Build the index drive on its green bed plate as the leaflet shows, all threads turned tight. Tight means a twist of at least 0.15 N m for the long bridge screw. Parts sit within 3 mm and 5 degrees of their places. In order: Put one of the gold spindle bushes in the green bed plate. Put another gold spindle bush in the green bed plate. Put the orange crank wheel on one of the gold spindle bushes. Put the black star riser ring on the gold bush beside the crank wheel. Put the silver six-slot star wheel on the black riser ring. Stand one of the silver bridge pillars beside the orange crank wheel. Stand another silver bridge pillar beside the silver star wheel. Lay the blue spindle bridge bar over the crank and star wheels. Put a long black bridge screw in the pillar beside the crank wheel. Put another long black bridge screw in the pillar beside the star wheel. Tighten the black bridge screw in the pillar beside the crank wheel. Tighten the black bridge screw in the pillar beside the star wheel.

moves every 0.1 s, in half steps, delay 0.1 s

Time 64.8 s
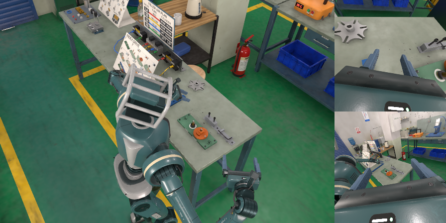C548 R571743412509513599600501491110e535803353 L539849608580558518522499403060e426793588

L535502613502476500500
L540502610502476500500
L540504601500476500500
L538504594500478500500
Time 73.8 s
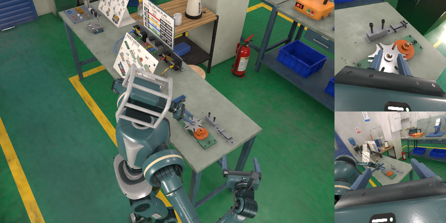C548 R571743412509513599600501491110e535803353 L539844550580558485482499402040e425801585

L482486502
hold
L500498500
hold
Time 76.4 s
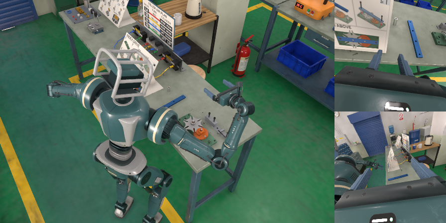C548 R557743519446513583584501554110e565803449 L445841606572558537546499411044e334797564

B504504513
B508508527
B511513541
B514517553
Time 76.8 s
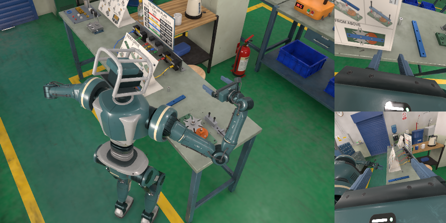C548 R555743530440513579580501560110e567803462 L436841610569558543553499415044e328797560

B516520562
B517522569
B518523574
B519524577
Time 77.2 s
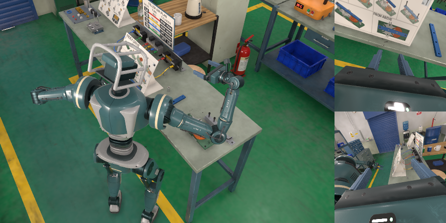C548 R540743562426513566566501575110e566803498 L408841617560558556568499427044e313797546

B520524577
B519524575
B518522570
B516520564
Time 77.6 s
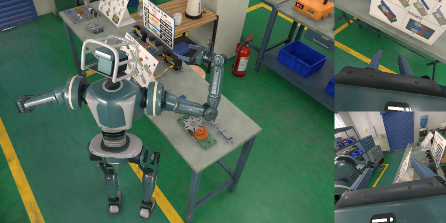C548 R517743594413513547548501588110e557803537 L376841618546558567583499444044e299797528

B514517555
B511513544
B508510532
B505506520
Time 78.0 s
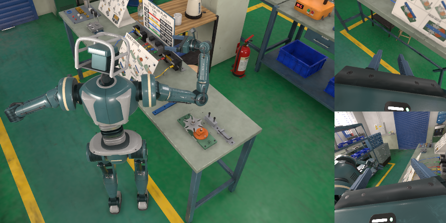C548 R500743611407513535535501594110e547803560 L357841615536558573590499456044e292797515

hold
hold
hold
hold
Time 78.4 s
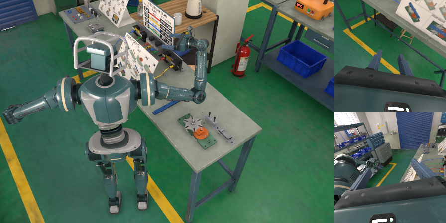C548 R498743612407513534534501594110e546803562 L355841614535558573590499457044e292797514

hold
R503520520499502496490
R506542542496504491474
R509562562493506487500
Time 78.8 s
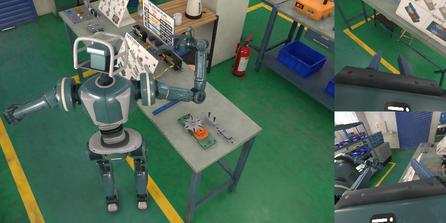C548 R499747616408516535536501593100e546804561 L355841614535558574590499457044e292797514

R510572574492508485467
R510578580492508484500
R512580581492508484468
R512580581494510483500
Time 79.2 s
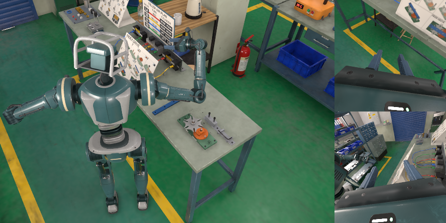C548 R501763632412528538540502591064e546803561 L355841614535558574590499457044e292797514

R512580581494510483470
R512580581492510484500
R514580581492510484485
R514578581493510481500
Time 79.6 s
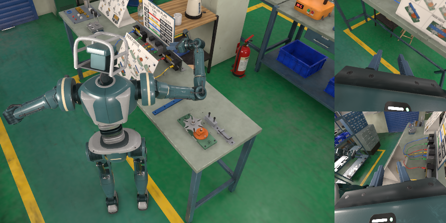C548 R503781650419541541546502589031e547800564 L355841614535558574590499457044e292797514

R514578581494510483500e486496541
R515582577494510485500e478508545
R512588571492508485500e474514544
R511594561495508487500
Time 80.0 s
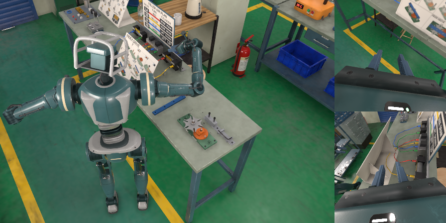C548 R506799666427553543551501586031e542800573 L355841614535558574590499457044e292797514

R508598548496506491500
R505604530498504492500
R502608518
R502612508500502498500
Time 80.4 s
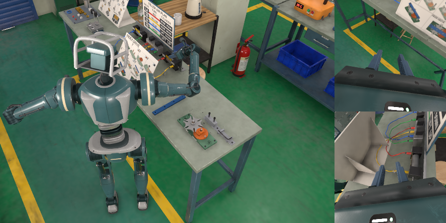C548 R507821673431557544553500585031e538806576 L355841614535558574590499457044e292797514

R503610503
R500610502
R500608500
R500600500
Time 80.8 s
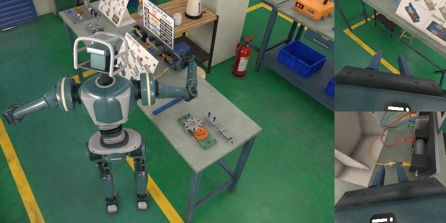C548 R507845673431557544554500584031e534814575 L355841614535558573590499457044e292797514

R500588500
R500562500
R500536500
R500514500
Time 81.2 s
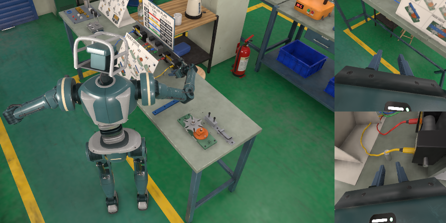C548 R507859673431557544554500584031e530818576 L355841614535558573590499457044e292797514

R500504500
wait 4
R502498501
hold
hold
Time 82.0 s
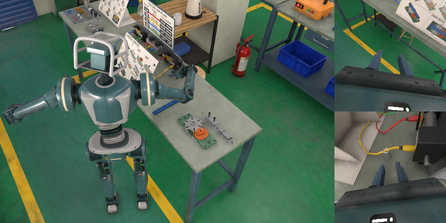C548 R507859673431557544554500584031e530818576 L355841614535558573590499457044e292797514

hold
R484506504500504502497
R471512509503506505500e484522496
R466512513e479522499
R468510514503504503500
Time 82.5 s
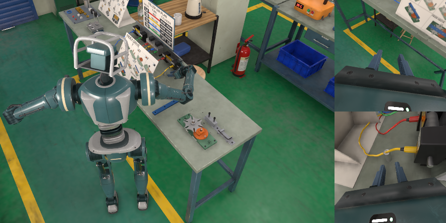C548 R503861674431555547556500583028e527821576 L355841614535558574590499457044e292797514

R473506515
R475506515
R479502516
R483504513
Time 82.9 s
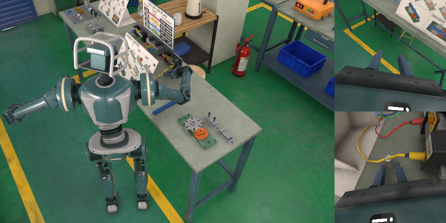C548 R497862678431554548557500582028e524822578 L355841614535558573590499457044e292797514

R491502506
hold
hold
R500500500500500500473
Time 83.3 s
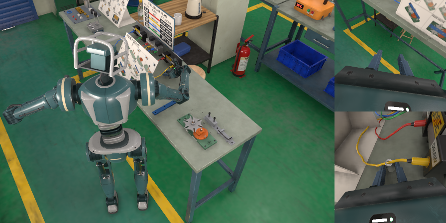C548 R496862679431554548557500582028e524823579 L355841614535558573590499457044e292797514

hold
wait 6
R500502500
hold
hold
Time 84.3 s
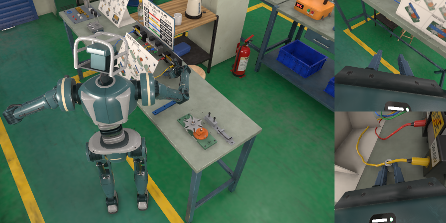C548 R496862679431554548557500582019e523823579 L355841614535558574590499457044e292797514

R511500493
R521498484
R528496481
R528494481
R530494480
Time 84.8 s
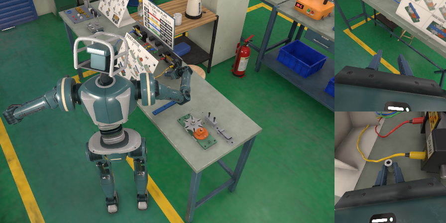C548 R500862676431554548557500582019e527822575 L355841614535558574590499457044e292797514

R528494481
R521496484
R514498490
R507500496
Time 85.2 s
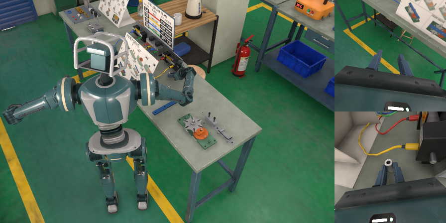C548 R505861672431554548557500582019e529821572 L355841614535558573590499457044e292797514

hold
R500498500
hold
R500496498
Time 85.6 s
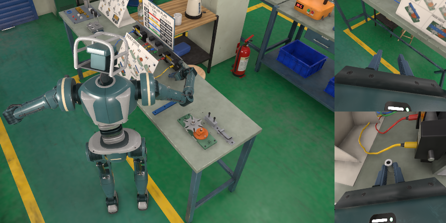C548 R506861672431554548557500582019e529821572 L355841614535558573590499457044e292797514

R495480497
R488460495500498500500
R469448483500496500500
R447446470500494500500
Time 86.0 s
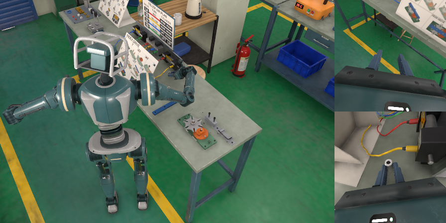C548 R504855671431555547556500583019e532820570 L355841614535558573590499457044e292797514

R433452461500492500500
R426458459500490500500
R433466461500490500500e505502480
R445474469500492502500
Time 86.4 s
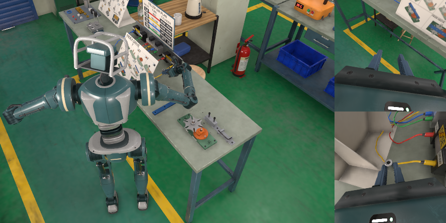C548 R490845663429555543552500586019e536819564 L355841614535558573590499457044e292797514

R464482478
R478488487
R491494496500498500500
hold
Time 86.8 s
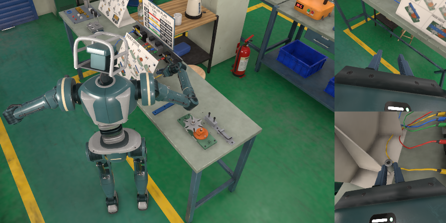C548 R483842658427554542550500587019e536819562 L355841614535558573590499457044e292797514

R500500500
hold
B500500499
B498497495
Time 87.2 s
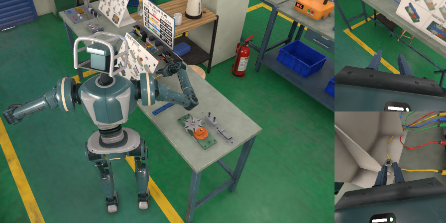C548 R483842658427554541549500587019e536819562 L355841614535558573590499457044e292797514

B495494487
B491489478
B487485469
B484480460
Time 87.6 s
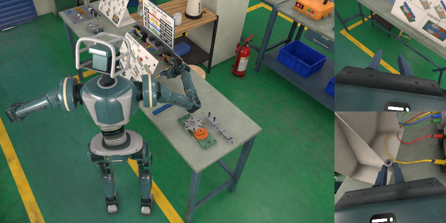C548 R495842652430555545554500584019e543819552 L365841615540558571588499452044e296797519

B480477451
B477474444
B475471439
B473468433
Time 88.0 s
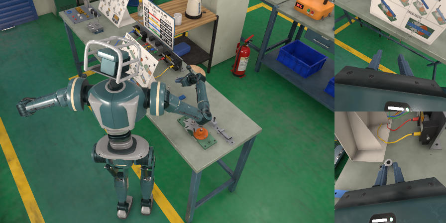C548 R527842630438554556567500574019e558819524 L392841614550558564579499438044e309797531

B470467429
B468466425
B468465423
B468464422
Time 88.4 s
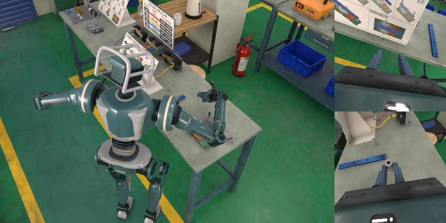C548 R563842592452554569582500558019e570819482 L429841606563558551563499423044e329797543

B468464423
B468465424
B469466427
B471467430
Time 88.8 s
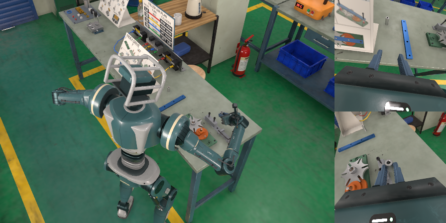C548 R591842546468554578593500538019e573819437 L464841590573558536544499410044e352797551

B474469435
B476472441
B478476447
B481479454
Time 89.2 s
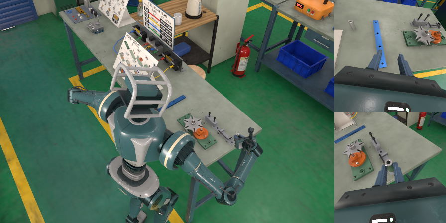C548 R606842505483554582598500521019e568819402 L488841572578558522528500404044e371797553

B485482463
B489486472
B493491481
B497496490
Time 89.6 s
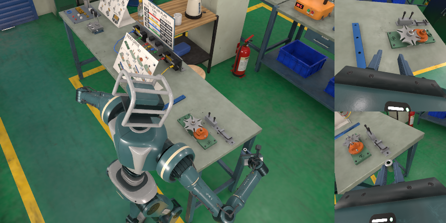C548 R610842484490554583599500512019e563819385 L499841561580558515519500402044e381797553

hold
hold
hold
hold
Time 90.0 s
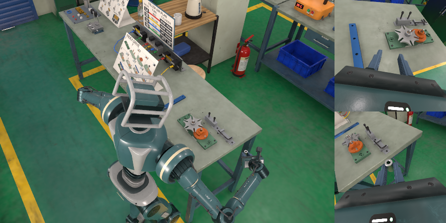C548 R610842484491554583599500511019e563819384 L499841561580558515518499402044e381797554

R497500503
R478506518500496500500
R453512535500492500500
R430516551500490500500
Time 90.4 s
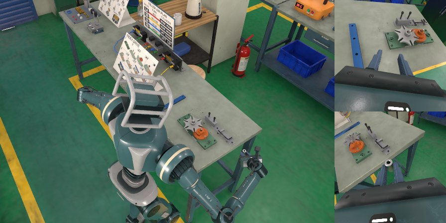C548 R605843487488555583599500514019e563820385 L499841561580558515518499402044e381797554

R417520562500488500500
R412522568500486500500
R410520568502486500500
R409520566502486501500e486534541
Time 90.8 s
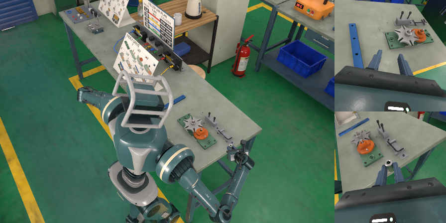C548 R587847501481554582597500523019e561825391 L499841561580558515518499402044e381797554

R409522566500486502500e485534547
R415520565500488500500e487530549
R423520556500488500500e488526544
R448524538500492500500
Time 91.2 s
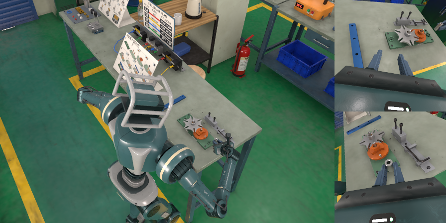C548 R569852515473554580594500533019e558832401 L499841561580558515518499402044e381797554

R474526519500496500500
R491518506
R496508501
hold
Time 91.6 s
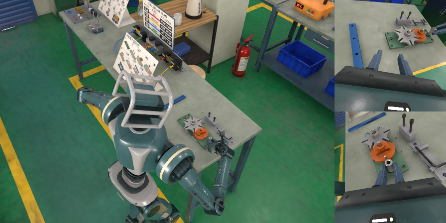C548 R565855517471554579594500534019e557834403 L500841561580558515518499402044e381797554

hold
hold
hold
R500498502
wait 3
R500502500
R498506500
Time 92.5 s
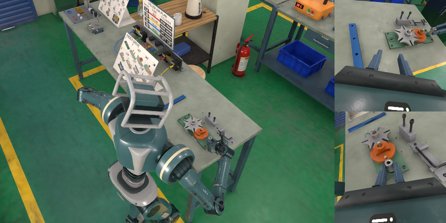C548 R565855518471554579594500534019e557834403 L499841561580558515518499402044e381797554

R498510500
R500512500
R500512500
R498512500
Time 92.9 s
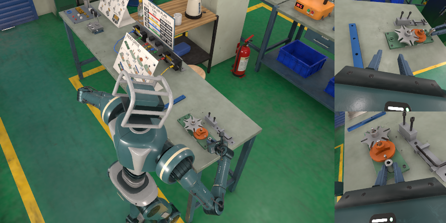C548 R565857518471554579594500534019e556834403 L499841561580558515518499402044e381797554

R498506500
hold
hold
R500506500500500500510 L501504531500492500500
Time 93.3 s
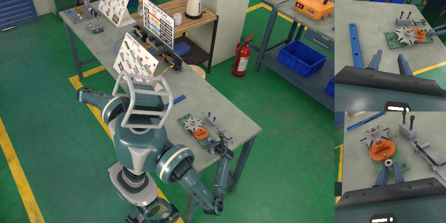C548 R565858518471554579594500534019e556834403 L499841561580558515518499402044e381797554

R500502498500500500509 L503508563500482498500
R502484491 L505510594501474498500
R506462482 L503512611501470498503
R510448473 L503512617501466498500e527542499
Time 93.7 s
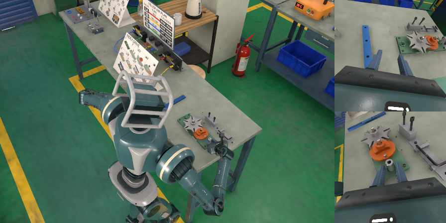C548 R565854516471553580594500534028e557833401 L500843579577557528535500406047e384804553

R511444470500498500504 L503514617501466498500
R510456473 L503512619501466498500
R507472480 L501514619501466498500
R503486489500500500500 L501514619503466497500
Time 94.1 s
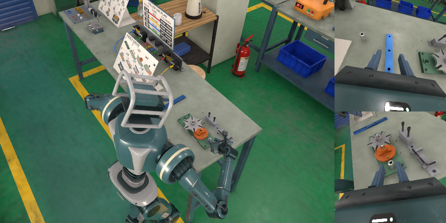C548 R567845510471553579594500535032e560829396 L501846604569555547556499417047e393814553

L500514615503466497500
L501512603501470498500
L501510584502474500500e552524512
L500506558502482500500e537514509
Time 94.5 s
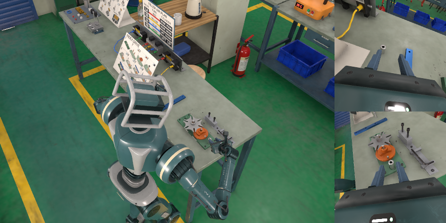C548 R568845510471554579594500535032e560829396 L502849626558554561573499431047e405822555

L498502533500490500500
L500502515500496500500
hold
L500500500
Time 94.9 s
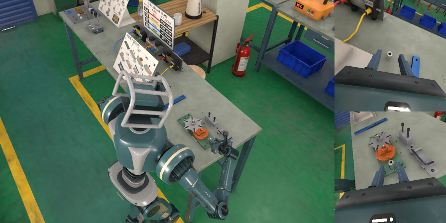C548 R567845510471554579594499535032e560829396 L502850630555553564576499435047e408823556

hold
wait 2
L508518508500498500490
L517538516500498500485
L519546520
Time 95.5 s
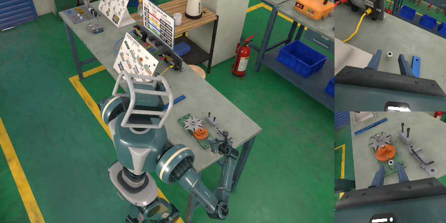C548 R567845510471554579594499535032e560829396 L503852632555553564576499435040e411825555

L517542520
L514532513
L508518508
L503508503
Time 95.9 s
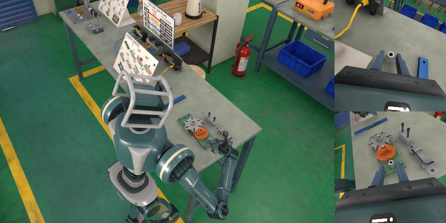C548 R567845510471554579594500535032e560829396 L506860635555553564576499435032e416827555

hold
L500500500
L500500500500500500468
hold
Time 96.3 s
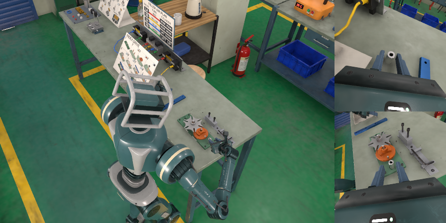C548 R567845510471554579594499535032e560829396 L507861635555553564576499435030e416827555

hold
hold
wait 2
L502478493500502500500
L508456482500506500500
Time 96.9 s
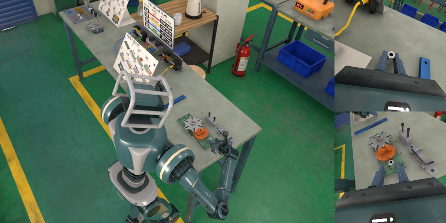C548 R567845510471554579594500535032e560829396 L507860635555554564576499435019e416827556

L521456451500516500500
L535474419500528500500
L541488401500534500500e469486500
L544492396500534500500e474486502
